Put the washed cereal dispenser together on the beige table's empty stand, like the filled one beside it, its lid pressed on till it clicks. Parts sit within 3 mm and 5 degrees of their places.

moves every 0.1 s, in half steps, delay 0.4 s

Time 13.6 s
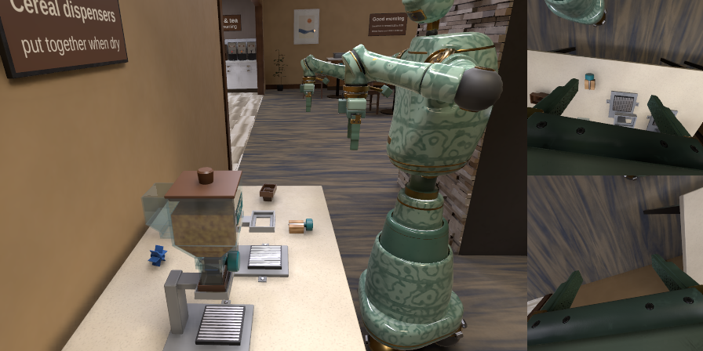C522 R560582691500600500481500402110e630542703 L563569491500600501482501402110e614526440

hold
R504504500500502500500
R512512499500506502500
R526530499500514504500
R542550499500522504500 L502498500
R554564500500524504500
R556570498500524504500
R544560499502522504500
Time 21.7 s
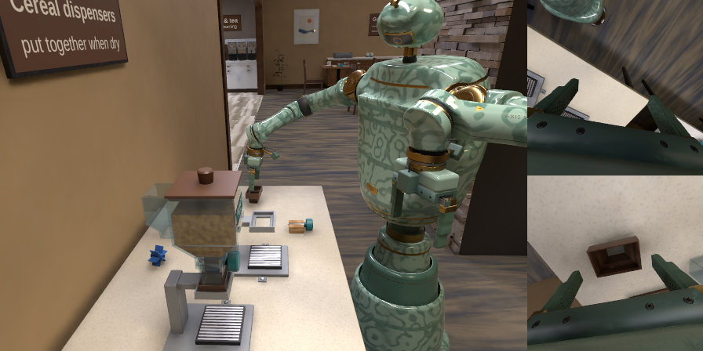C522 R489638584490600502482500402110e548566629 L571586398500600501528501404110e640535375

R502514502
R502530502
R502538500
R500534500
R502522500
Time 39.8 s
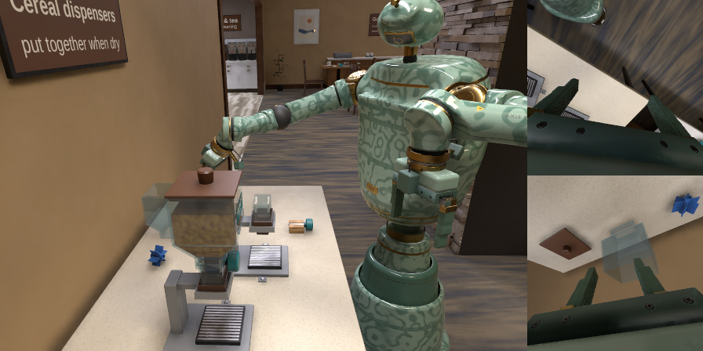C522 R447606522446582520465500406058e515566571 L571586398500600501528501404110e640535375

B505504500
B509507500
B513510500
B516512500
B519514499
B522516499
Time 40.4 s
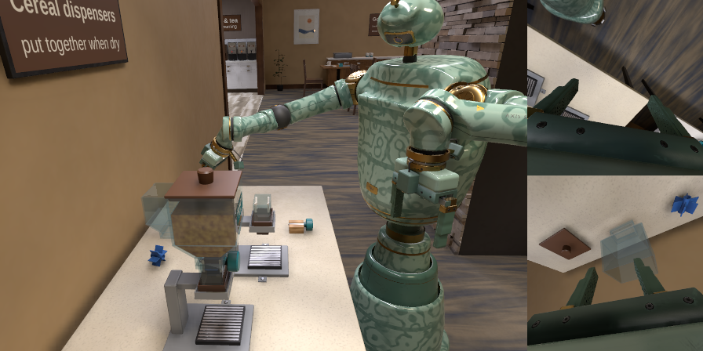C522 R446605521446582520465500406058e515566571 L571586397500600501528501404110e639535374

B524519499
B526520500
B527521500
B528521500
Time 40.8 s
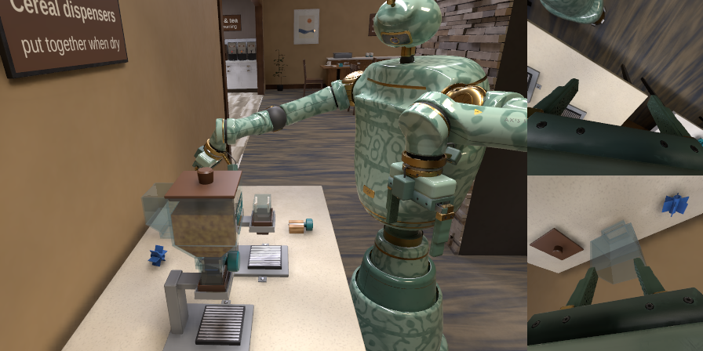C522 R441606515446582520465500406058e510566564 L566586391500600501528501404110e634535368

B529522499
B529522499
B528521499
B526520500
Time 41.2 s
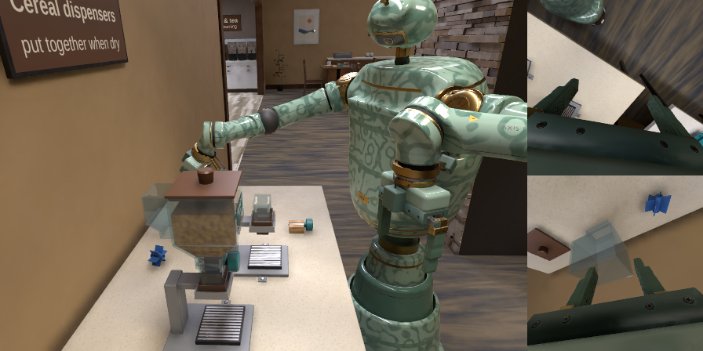C522 R434606504446582520465500406058e502566554 L558586380500600501528501404110e626535357

B525519500
B523517500
B521515500
B517513500
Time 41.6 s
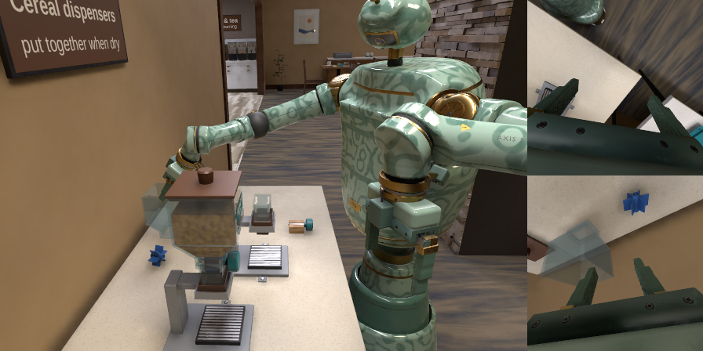C522 R426606494447582520465500406058e493566542 L549586369500600501528501404110e617535345

B514511499
B510508499
B507505500
hold
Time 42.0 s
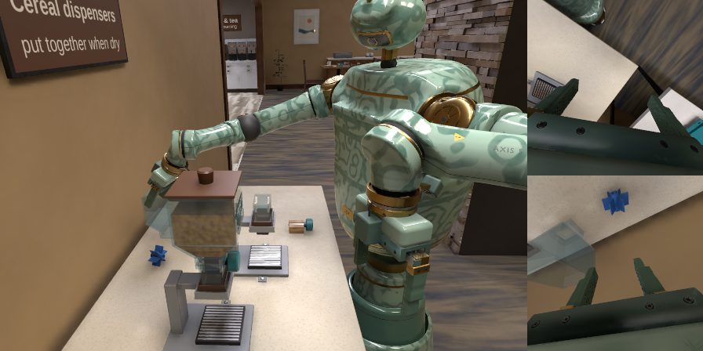C522 R417606483447582520465500406058e486566532 L541586358500600501528501404110e610535335

hold
hold
hold
hold
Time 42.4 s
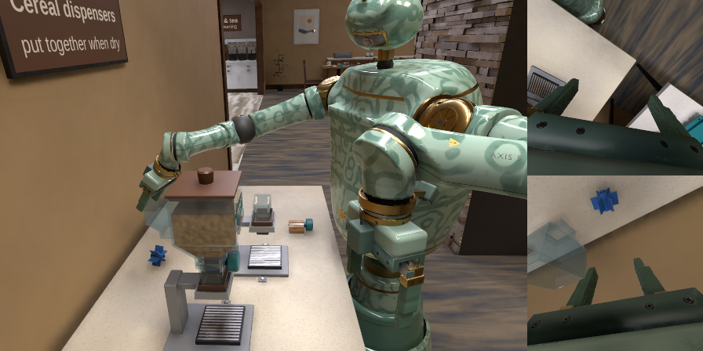C522 R414606478447582520465500406058e483566528 L537586354500600501528501404110e606535330

R500516500
R502536502
R502566502
R500590502
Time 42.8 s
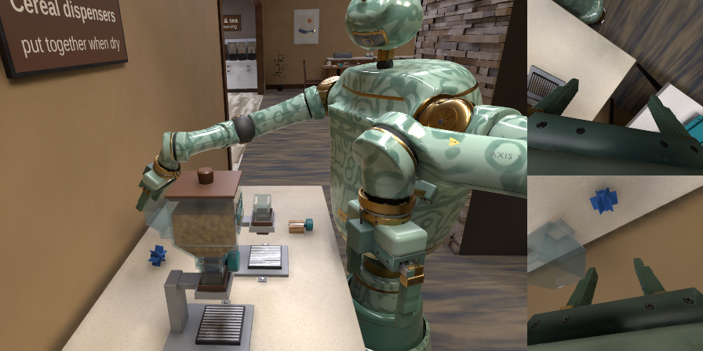C522 R414606478447582520465500406058e482566528 L538586354500600501528501404110e606535330

R500602500
R502602500
R502578500
R502550502
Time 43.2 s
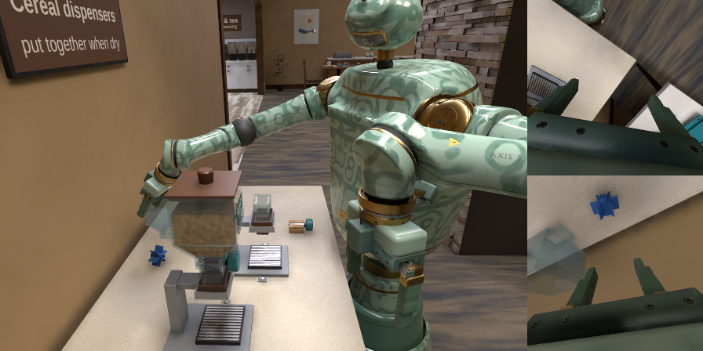C522 R414613479447582520465500406058e484569527 L537586354500600501528501404110e606535330

R502524502
Re498496502
hold
hold
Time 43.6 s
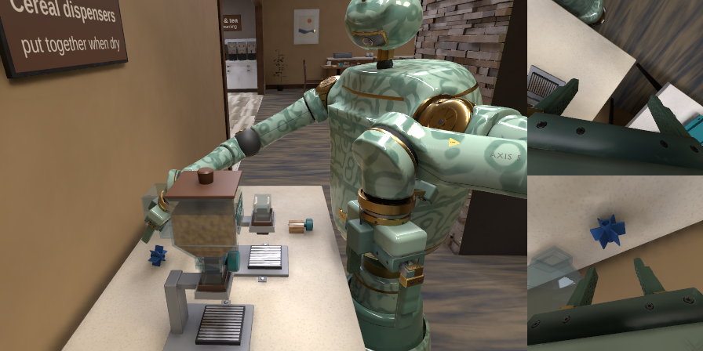C522 R414633479447582521465501406058e487576524 L537586354500600501528501404110e606535330

R502510500
R502522502
R502532502
R500536502
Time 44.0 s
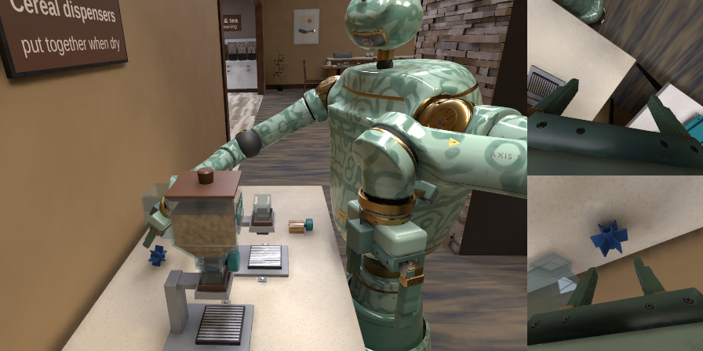C522 R414636479446582520465500406058e487576523 L537586354500600501528501404110e606535330

R500532500
R502526500
R502514500
hold
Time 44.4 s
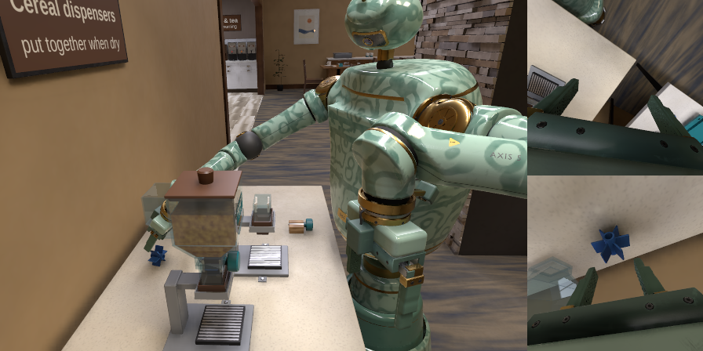C522 R414640479447582520465500406058e488578522 L537586354500600501528501404110e606535330

hold
hold
R500498502500502500467
hold
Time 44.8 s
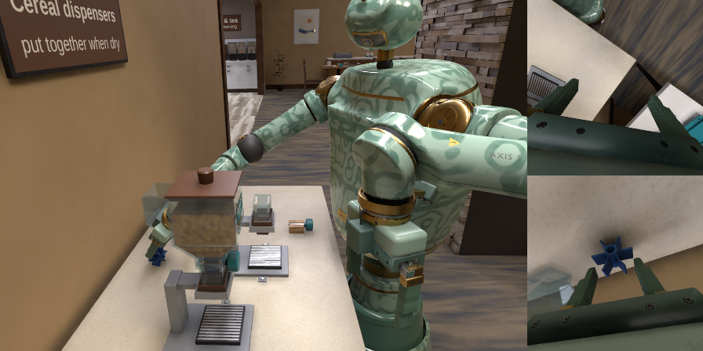C522 R414646479447582520465500406058e489580520 L537586354500600501528501404110e606535330

hold
hold
hold
hold
R500484498500498500490
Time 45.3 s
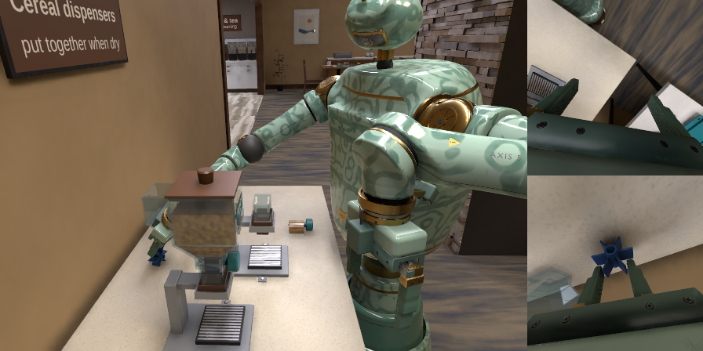C522 R414646479447582521464500407033e489580520 L537586354500600501528501404110e606535330

R502466498
R511438489500494500500
R520418478500490500500e489478531
R528406467500486500500e487472526
R534404460500486500500e486472518
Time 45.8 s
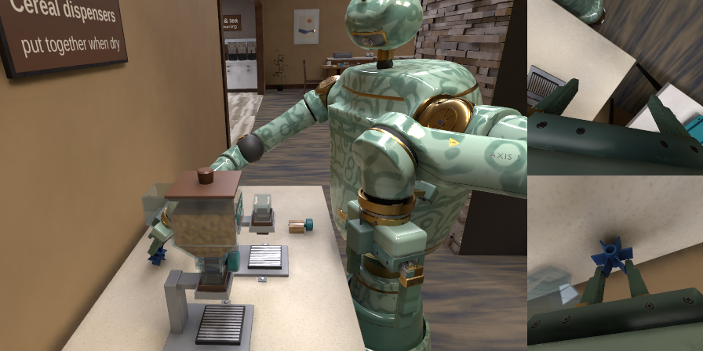C522 R414644479446582520465500406032e489579520 L537586354500600501528501404110e606535330

R537406457500486500500e487474508
R537406456500486500500
R539404453500484500500
R541406451500484500500
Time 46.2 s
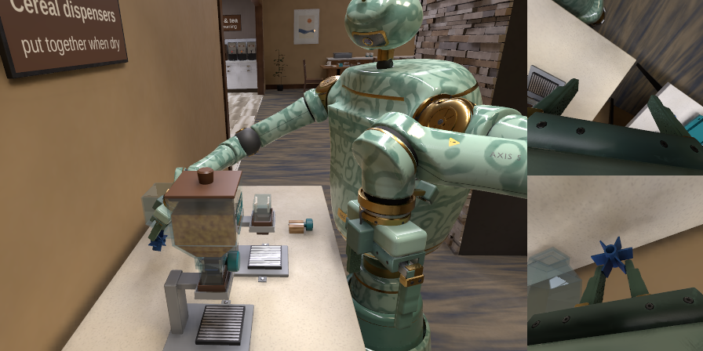C522 R418627474445582516473500404032e487575526 L537586354500600501528501404110e606535330

R541410451500484500500
R539422453500484498500
R532446462500484498500
R521472475500488500500
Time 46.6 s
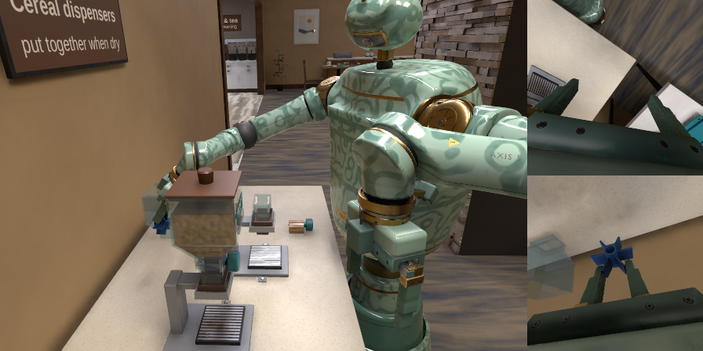C522 R426608464443582509483500401032e484570527 L537586354500600501528501404110e606535330

R511492489
R506498495500498500500
hold
hold
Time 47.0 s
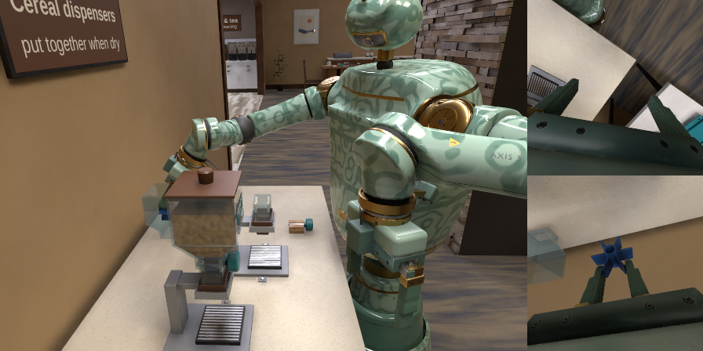C522 R434594456443582503494500400032e482565523 L537586354500600501528501404110e606535330

B499500499
B492501491
B479504477
B464507460
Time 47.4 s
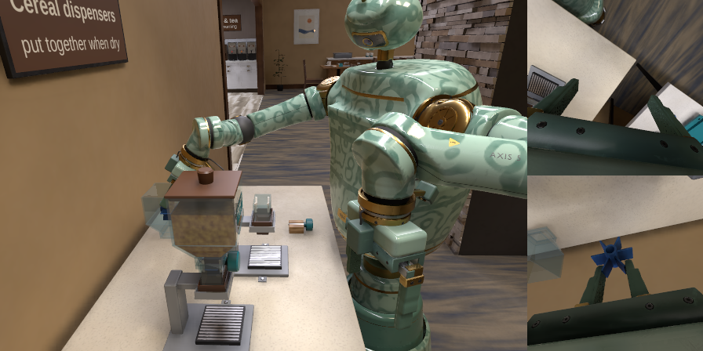C522 R435594455443582502496500400032e482565522 L537586354500600501528501404110e606535330

B452510447
B445512438
B441513434
B442513435
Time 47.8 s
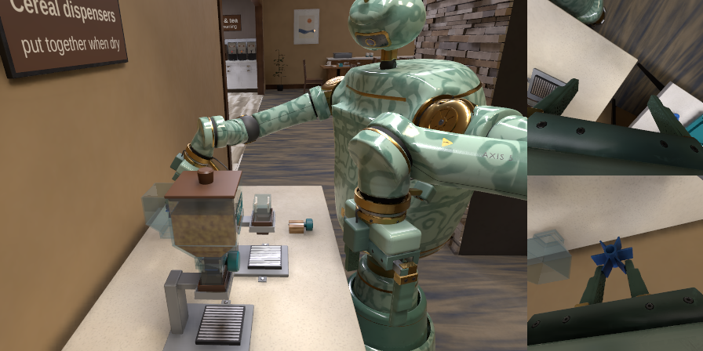C522 R439594462443582505491500400032e487565526 L537586356501600501524501403110e606535330

B447511441
B458509453
B470506467
B486503484
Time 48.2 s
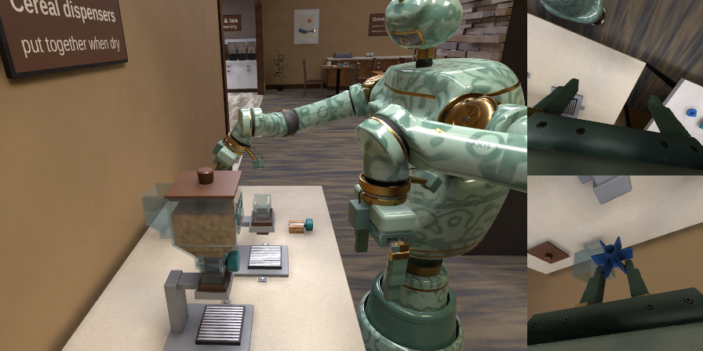C522 R461594486444582513476500403032e520565543 L542586367501600501508501400110e604535330

hold
hold
hold
hold
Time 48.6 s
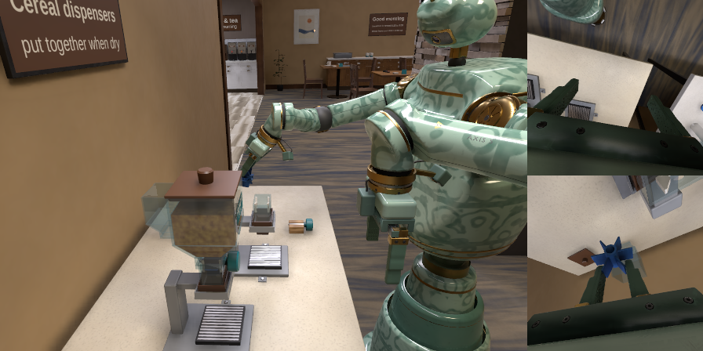C522 R485593506447582521462500407032e550565553 L547586376500600501494501400110e603535330

hold
hold
hold
R488496487500496500500
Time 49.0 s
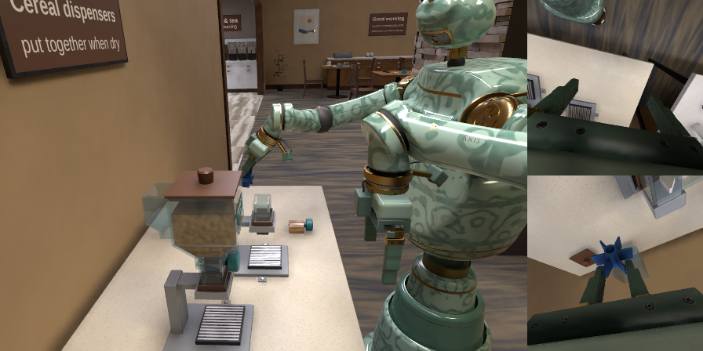C522 R484594506447582522462500408032e552565553 L546586376501600501493501400110e603535330

R476492468500492500500
R463486438500486500500
R460482412500482502500
R489476401500476502500
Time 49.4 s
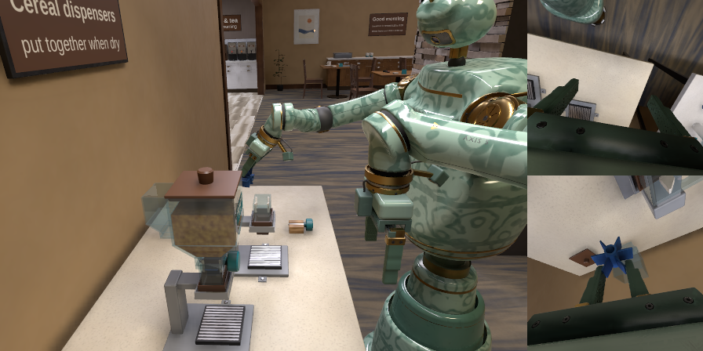C522 R484594506447582521462500407032e552565553 L546586376501600501493501400110e603535330

R527474400500472502500
R570480426500474502500
R592492455500478500500
R580506479500484498500
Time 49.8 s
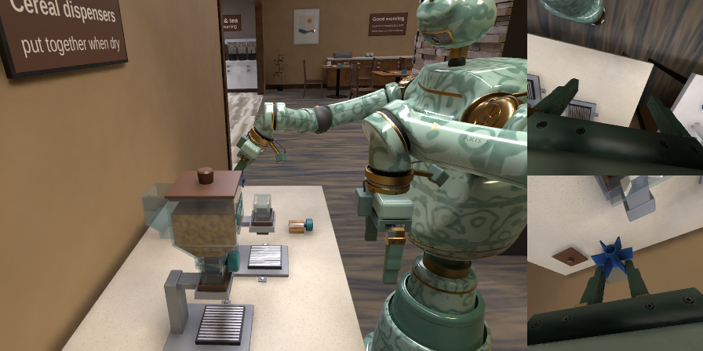C522 R477592494446582517470500405032e548562542 L546586376501600501493501400110e603535330

R551512492500490498500
R526510499
hold
hold
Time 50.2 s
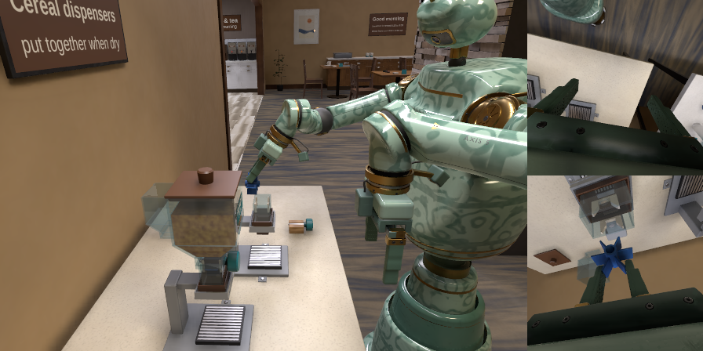C522 R491588478442581506490500401032e548563539 L546586376501600501493501400110e603535330

hold
hold
R499504494
R499508490
R499516492502500500500
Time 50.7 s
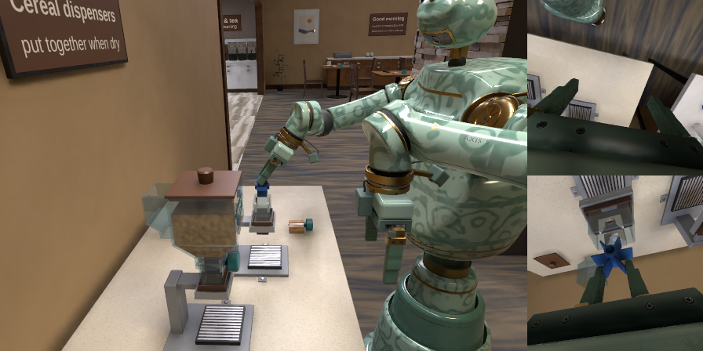C522 R496590478443582504492500400032e549565541 L546586376501600501493501400110e603535330

R500522498
R500522500
R500518502
R502514500499500508500
R504510500500500518500
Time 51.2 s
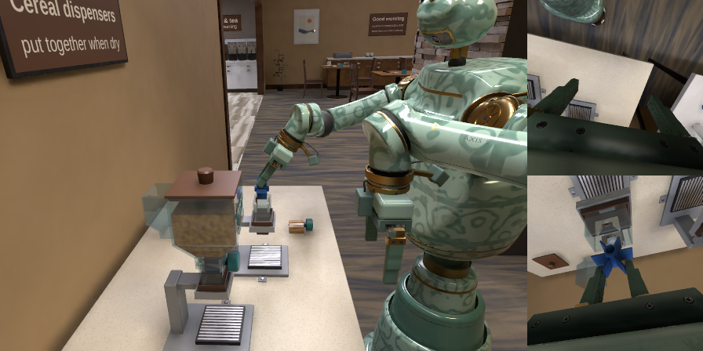C522 R495592476443582505492501400032e549566539 L546586376501600501493501400110e603535330

R504508500
R502508500501500506500
R502506500500500500500
R504506500
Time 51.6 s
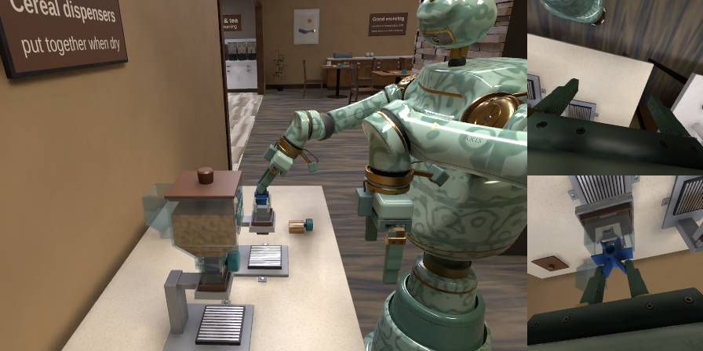C522 R495596476441581505492501400032e550568540 L546586376501600501493501400110e603535330

R504504502500500496500
R500504502499500492500
R498506500499500490500
R498508498499500488500
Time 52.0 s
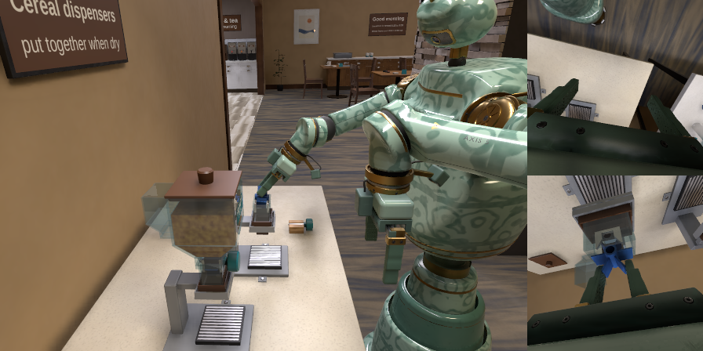C522 R496598476436577505492501400032e551571541 L546586376501600501493501400110e603535330

R498506500499500492500
hold
hold
hold
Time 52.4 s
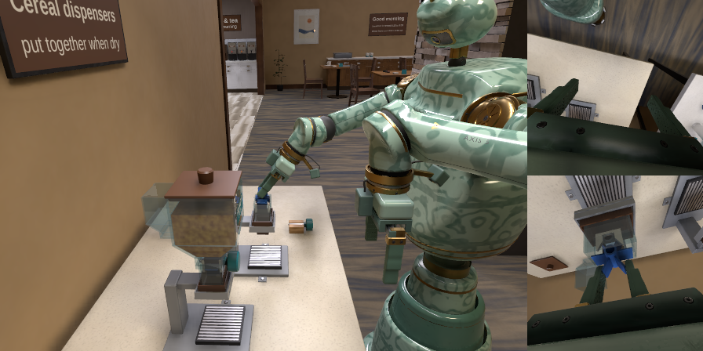C522 R496599476440580505492500400032e551570540 L546586376501600501493501400110e603535330

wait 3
R500500502
hold
hold
R500498500
hold
R500504500
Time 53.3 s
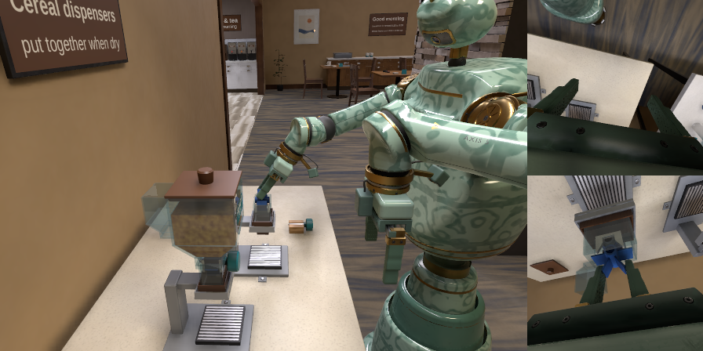C522 R495600476443582505492500400032e550570540 L546586376501600501493501400110e603535330

R502512500
R502520502
R500522502
R500518500
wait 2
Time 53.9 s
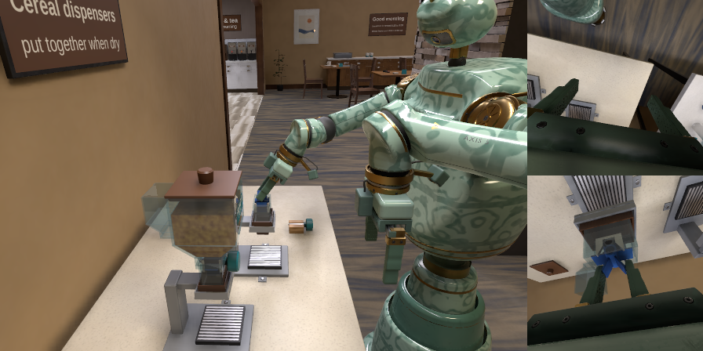C522 R495602476443582505492500400032e551571540 L546586376501600501493501400110e603535330

hold
R502504500500500498510
hold
hold
hold
